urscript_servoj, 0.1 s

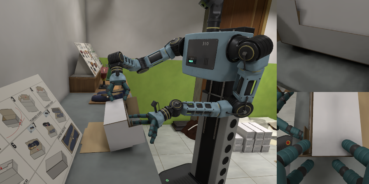R joints 49 37 -48 94 78 -80 59, 515 -97 124, 8 51 -86, 96 -28 -7, 47, tips 19 -27 131, 19 37 130, -19 23 130, -19 -23 131. L joints -19 -7 -29 103 -71 -34 151, 485 57 27, 95 5 -32, 5 -100 0, 112, tips 18 94 113, 19 -95 113, -19 -94 113, -19 95 113. Torso joints 682. Base. Camera 782 651 381, -43 -86 -26, -90 43 4
servoj([0.8535, 0.6498, -0.8396, 1.6433, 1.3623, -1.3977, 1.0323]) # right
rq_move(148) # right
set_thumb([0.019, -0.027, 0.131]) # right
set_index([0.019, 0.037, 0.130]) # right
set_middle([-0.019, 0.023, 0.130]) # right
set_ring([-0.019, -0.023, 0.131]) # right
servoj([-0.3263, -0.1303, -0.5046, 1.7920, -1.2445, -0.5851, 2.6350]) # left
rq_move(0) # left
set_thumb([0.018, 0.094, 0.113]) # left
set_index([0.019, -0.095, 0.113]) # left
set_middle([-0.019, -0.094, 0.113]) # left
set_ring([-0.019, 0.095, 0.113]) # left
set_torso([0.682])
set_base([0.000, 0.000, 0.0000])

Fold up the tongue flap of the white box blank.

servoj([0.9212, 0.5553, -0.8268, 1.4128, 1.5178, -1.5512, 1.0092]) # right
rq_move(163) # right
set_thumb([0.019, -0.024, 0.131]) # right
set_index([0.019, 0.032, 0.130]) # right
set_middle([-0.019, 0.024, 0.130]) # right
set_ring([-0.019, -0.024, 0.131]) # right
servoj([-0.3383, -0.0987, -0.5061, 1.8202, -1.1919, -0.5624, 2.5968]) # left
set_thumb([0.019, 0.093, 0.114]) # left
set_middle([-0.019, -0.095, 0.112]) # left
set_ring([-0.019, 0.095, 0.112]) # left
set_base([0.000, 0.000, 0.0001])
